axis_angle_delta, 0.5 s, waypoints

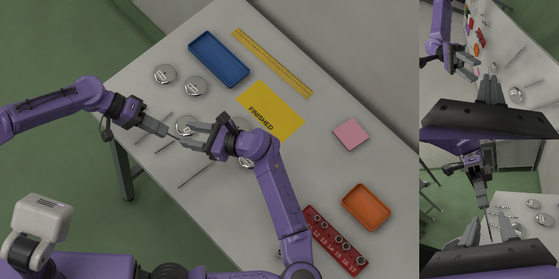R 483 -271 1026, 32 84 -45, 94 -35 0, 41. L 497 -199 1013, -23 -86 -45, 13 43 -89, 5. Camera -253 -291 2643, 41 -2 -91, 4 -100 4

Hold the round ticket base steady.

right position: 3.5 0.1 -3.1; rotation: -0.03 0.04 -1.00 25.6; gripper: 5.5
left position: 1.0 3.3 1.1; rotation: 0.96 -0.28 -0.03 19.9; gripper: 0.0
